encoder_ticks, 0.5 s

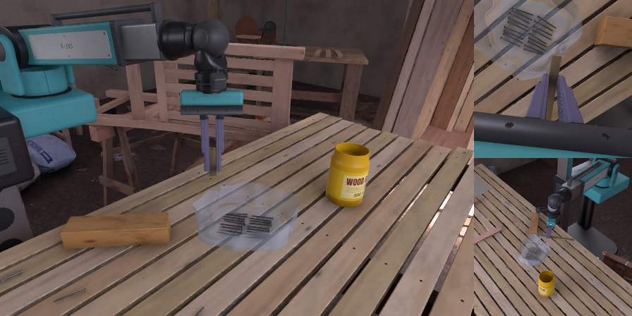R joints 77 96 90 -6 -92 -123, 165 -614 108, -8 -9 -99, -72 69 0, 15. Torso joints 592. Camera -304 -1100 450, 68 60 -43, 67 -74 2
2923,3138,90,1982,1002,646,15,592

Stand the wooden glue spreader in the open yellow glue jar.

2822,3215,117,1819,1060,585,0,592
